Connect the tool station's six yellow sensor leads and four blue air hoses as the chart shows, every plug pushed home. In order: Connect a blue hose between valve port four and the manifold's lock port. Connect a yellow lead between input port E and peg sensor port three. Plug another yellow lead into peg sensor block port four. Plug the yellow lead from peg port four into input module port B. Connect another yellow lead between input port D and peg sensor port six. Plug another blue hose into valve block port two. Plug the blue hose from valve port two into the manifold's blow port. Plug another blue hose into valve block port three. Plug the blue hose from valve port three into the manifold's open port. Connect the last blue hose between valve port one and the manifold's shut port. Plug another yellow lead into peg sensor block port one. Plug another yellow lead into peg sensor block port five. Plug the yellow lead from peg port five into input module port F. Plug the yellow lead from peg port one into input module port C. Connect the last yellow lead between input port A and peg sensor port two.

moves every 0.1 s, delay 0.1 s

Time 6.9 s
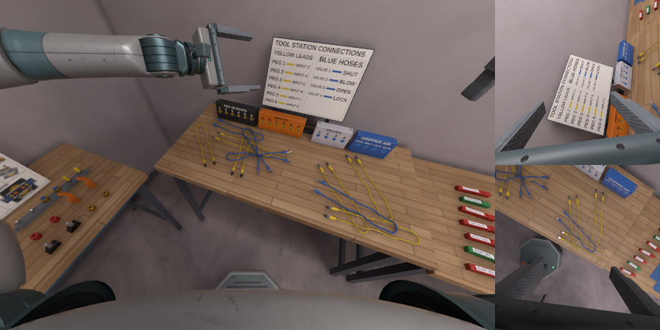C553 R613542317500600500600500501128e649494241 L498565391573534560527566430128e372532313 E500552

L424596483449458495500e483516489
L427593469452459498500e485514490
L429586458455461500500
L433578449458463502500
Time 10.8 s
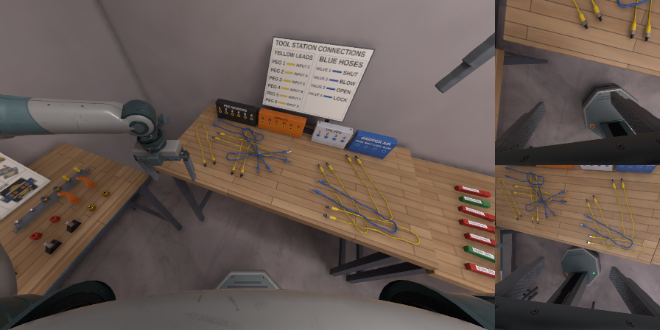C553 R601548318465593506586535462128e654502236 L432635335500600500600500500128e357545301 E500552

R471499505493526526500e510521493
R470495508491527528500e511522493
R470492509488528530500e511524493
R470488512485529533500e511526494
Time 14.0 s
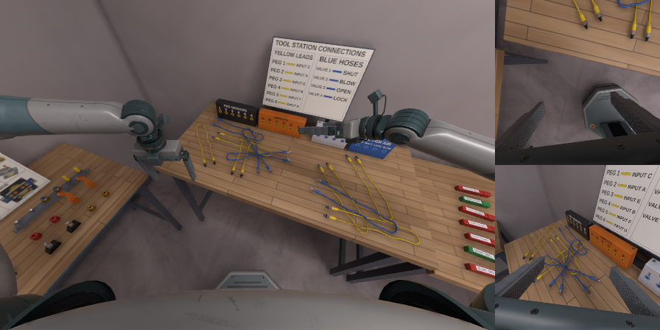C553 R559612371449561560585528544128e656570273 L432635335500600500600500500128e357545300 E500552

R496542470472509492500
R499536469474508491500
R501531468476507490500
R503527468478507489500e486508523
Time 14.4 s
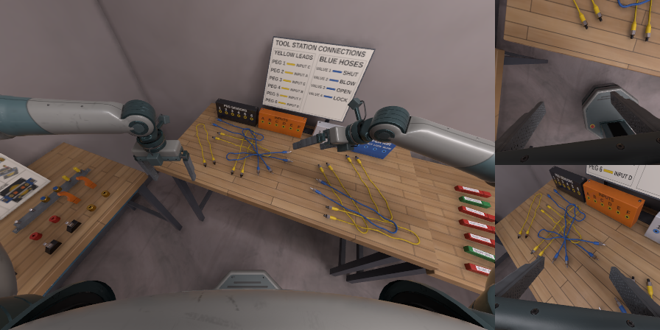C553 R558625361461582542592531525128e652573281 L432635335500600500600500500128e357545300 E500552

R504523468480506489500e485510522
R506519469482506489500
R507515470483505489500
R508511472484505489500
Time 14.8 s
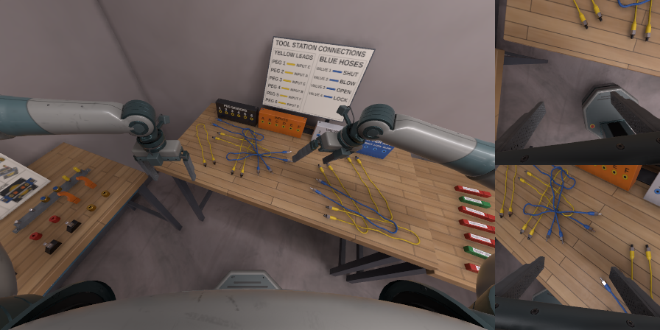C553 R560632351474593525596523512128e648575287 L432635335500600500600500500128e357545300 E500552

R508508473486504489500e487504518
R508506475488504490500e488506515
R508504477489503490500e489506514
R508503480490503491500e490503513
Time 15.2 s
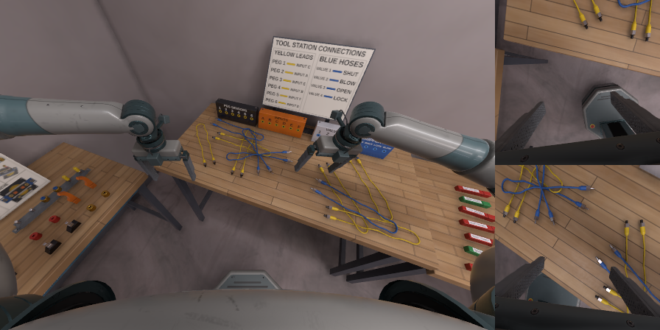C553 R563635343487598512599513505128e645576292 L432635335500600500600500500128e357545300 E500552

R507501483492502491500e490503513
R507500485493502492500e491503511
R506499487494502494500e493503508
R505499489495501495500
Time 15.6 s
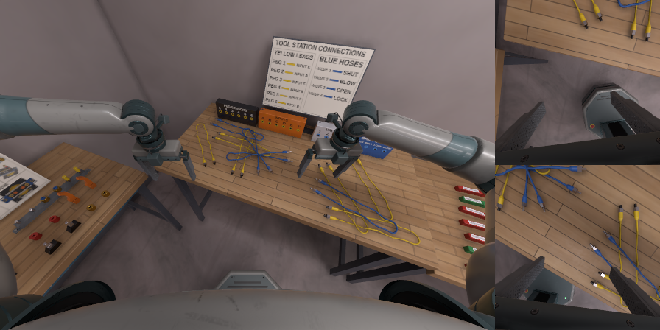C553 R565635338496600503600504502128e642577295 L432635335500600500600500500128e357545300 E500552

R504499492497501496500
R503499494498501497500
R502499496
R501499497499500499500
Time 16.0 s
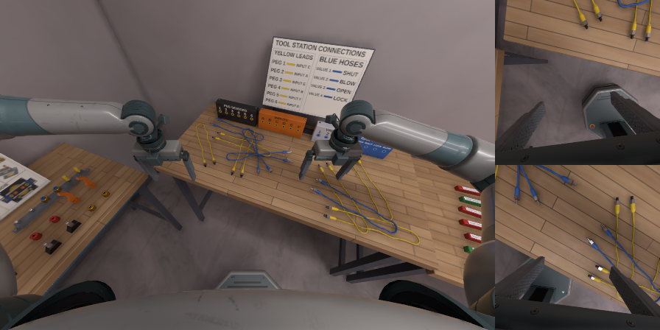C553 R566635336500600500600500500128e641577296 L432635335500600500600500500128e357545300 E500552

hold
R500499499
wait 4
R500499498
R500498498
hold
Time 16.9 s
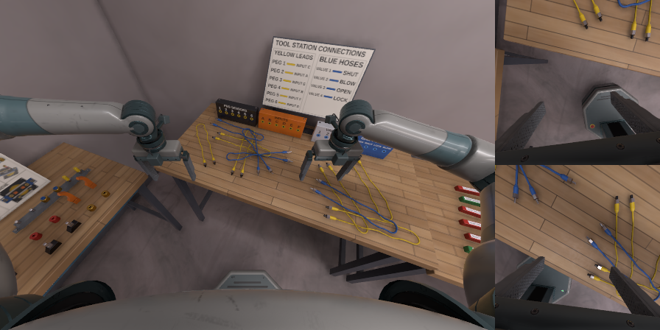C553 R567635335500600500600500501128e641577296 L432635335500600500600500500128e357545300 E500552

hold
hold
hold
B503496496
B510488488
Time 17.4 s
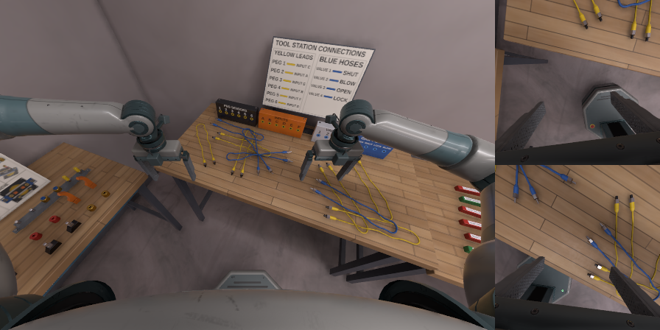C553 R567635335500600500600500501128e642577297 L432635335500600500600500500128e358545301 E500552

B518479478
B525469469
B531461461
B535455455
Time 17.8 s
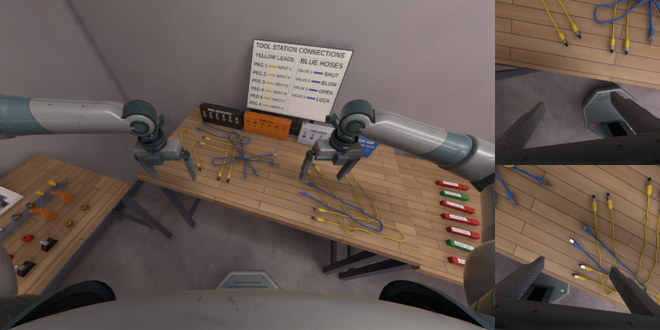C553 R568635336500600500600500500128e643577297 L433636336500600500600500500128e359545301 E500552

B538452450
B539450449
B539450450
B536453452
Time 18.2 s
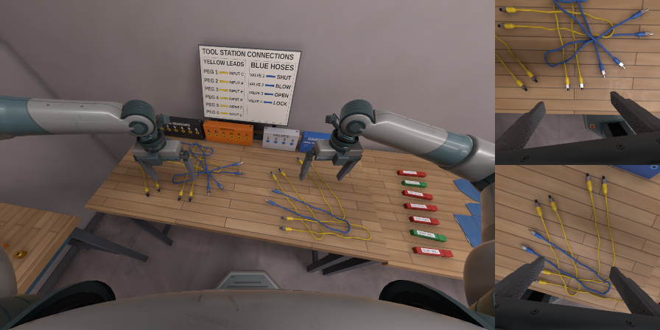C553 R567635335500600500600500501128e641577296 L432635335500600500600500500128e357545300 E500552

B533458456
L500499498500500500500 B528464463
L498499497 B522472471
B515482481
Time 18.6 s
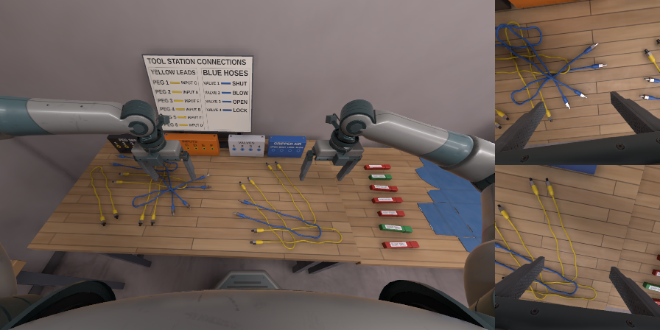C553 R566635335499600499600501500128e640577295 L431635334499600500600501500128e356545299 E500552

B507492491
hold
hold
hold
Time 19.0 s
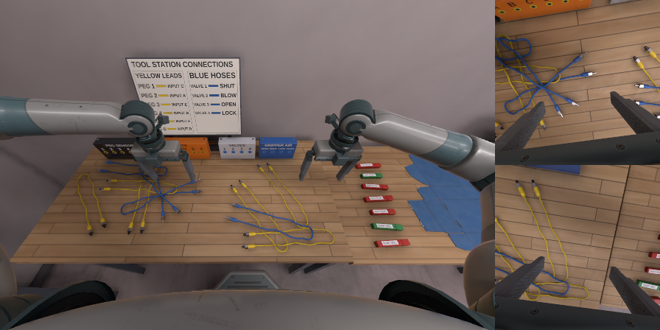C553 R566635335500600500600500501128e642577296 L432635334500600500600500500128e357545300 E500552

hold
hold
hold
hold
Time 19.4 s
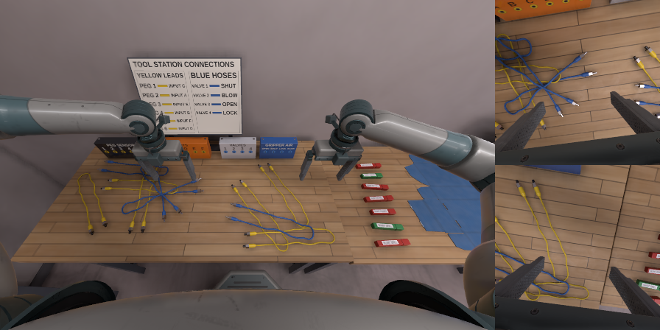C553 R566635335500600500600500501128e641577296 L432635335500600500600500500128e357545300 E500552

hold
hold
hold
hold
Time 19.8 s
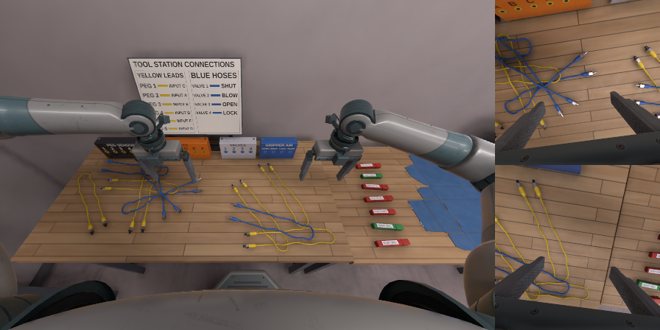C553 R567635335500600500600500501128e642577296 L432635335500600500600500500128e358545300 E500552

R487503498500494500460 L498502496500496500460
R471507497500486500460 L496505491500491500460
R450513496500477500460 L492508486500484500460
R436517496500470500460 L489511483500479500460
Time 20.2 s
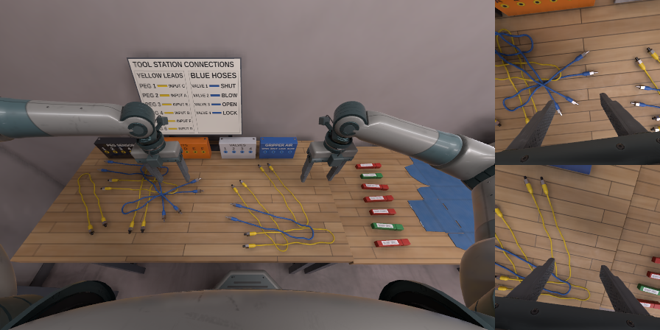C553 R559637335500600500599500513088e636580302 L431637333500600500600500509088e356546299 E500552

R427520495500466500460 L487513481500476500460
R424520495501464500472 L487514480500475500472
R423520494501463500500 L488514479500475500500
R422520494501463501500e432515537 L488513479500475500500
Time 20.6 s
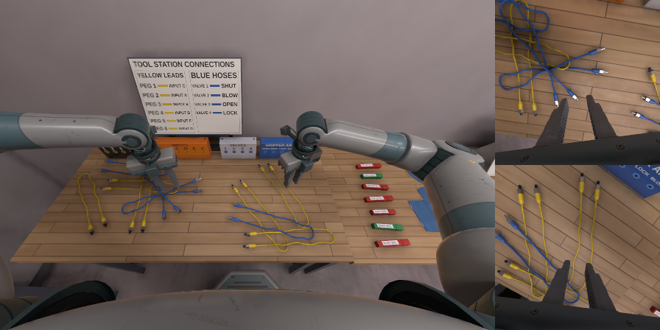C553 R534644333501600499586500552030e616587316 L427641327500600500593500537030e352550293 E500552

R422521494500463501500 L488513479500475500500
R423521494500463501500 L488513479500475500500e491507485
R424521494501463501500 L489513479500475500500
R427520495501465501500 L489513480500476500500
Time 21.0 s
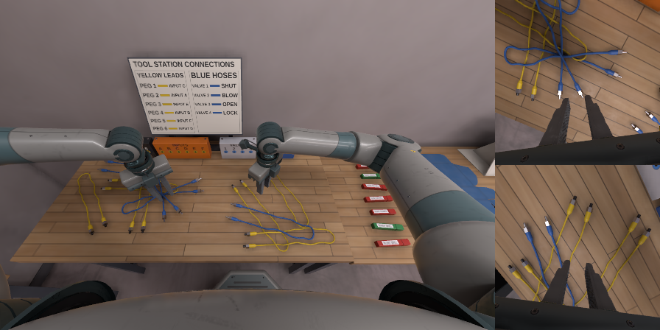C553 R508652332501600499556500583030e592591326 L423646320500600500578500562030e349553288 E500552

R438517495501470501500 L491511483500480500500
R452512496501477501500 L493508486500484500500
R471507497500486501500
R487503498500493501500
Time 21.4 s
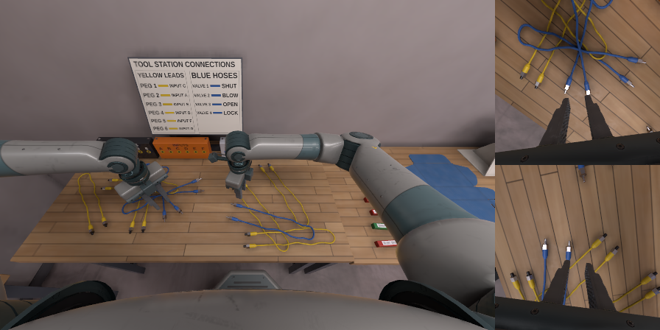C553 R491657331501600500529500596030e575593330 L420650315500600500564500577030e347555283 E500552

hold
hold
hold
hold
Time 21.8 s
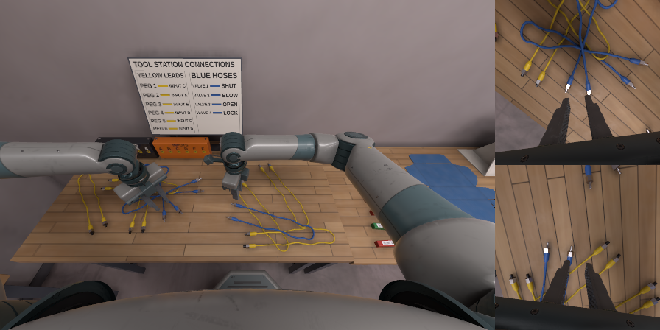C553 R489657331500600500527500596030e574593330 L420650315500600500564500577030e346555283 E500552

hold
hold
R502499499 L502499498
hold
hold
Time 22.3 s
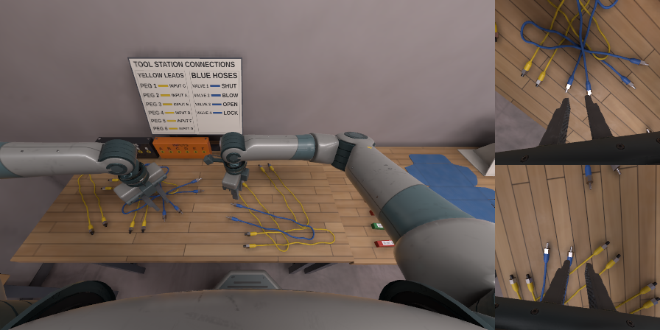C553 R489657331500600500527500596030e574593330 L420650315500600500564500577030e346555283 E500552

hold
R503511492
R505524486
R507536482500499500500
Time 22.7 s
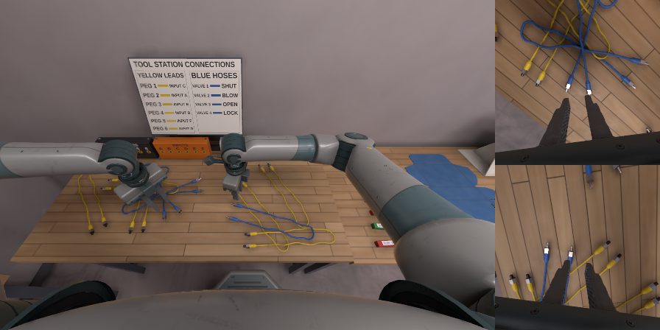C553 R490661329500600500527500596030e575595329 L420650315500600500564500577030e346556283 E500552

R506539484
R504537489
R502532495
R501521498
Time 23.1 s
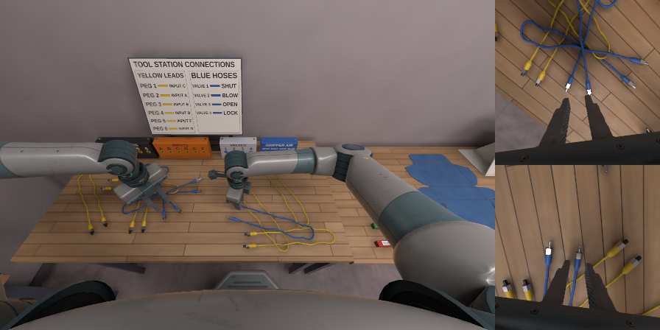C553 R491673325500600500526500596030e576602325 L420650315500600500564500577030e346556283 E500552

hold
hold
hold
hold
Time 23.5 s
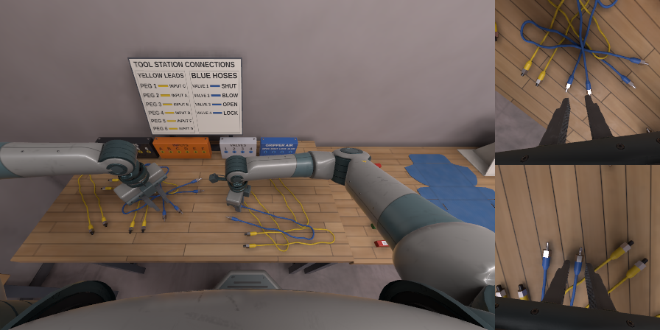C553 R491675325500600500526500596030e576604325 L420650315500600500564500577030e346556283 E500552

R501502499500500500470
hold
hold
R501501498
hold
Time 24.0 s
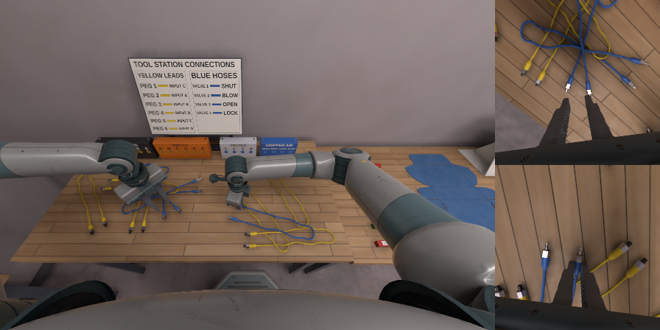C553 R491675326500600501526499596012e576604324 L420650315500600500564500577030e346556283 E500552

hold
hold
hold
R501498498
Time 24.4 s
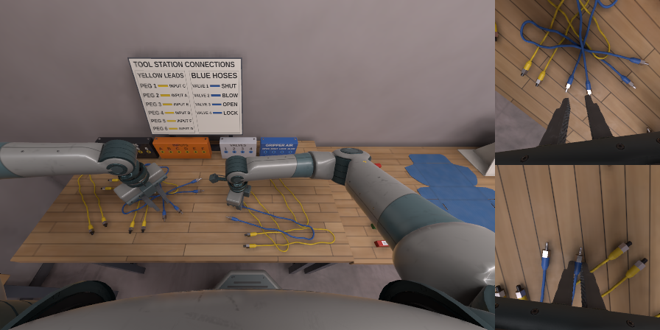C553 R491675326500600500526499596012e576604324 L420650315500600500564500577030e346556283 E500552

R501486498
R501470498 L502499499
R503448501500501501500e502472514 L504499499500507500500
R506437502500504500500 L508499499500517500500
